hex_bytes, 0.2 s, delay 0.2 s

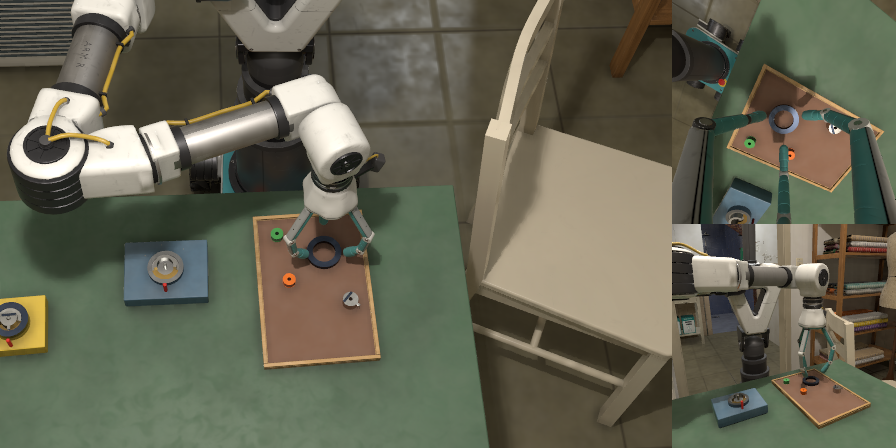R 62 1495 746, 0 100 -1, 7 -1 -100, 63, tips 0 -37 199, 33 19 199, -33 19 199. Camera 1550, 5 89 46, 100 -5 0

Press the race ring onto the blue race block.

7F9800864800800800A41800800800800800800800800800
